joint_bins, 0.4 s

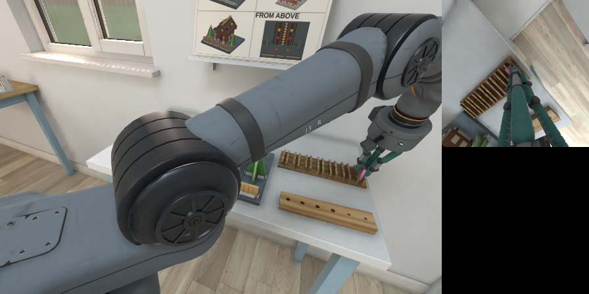R joints 45 -4 64 47 -4 66 -66, 634 -446 866, 29 0 -96, 0 -100 0, 15. Torso joints 733. Base. Camera 48 -207 1248, 77 29 -56, 36 -93 1

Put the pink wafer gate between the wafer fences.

128 128 125 127 126 132 128 22 128 128 128 128
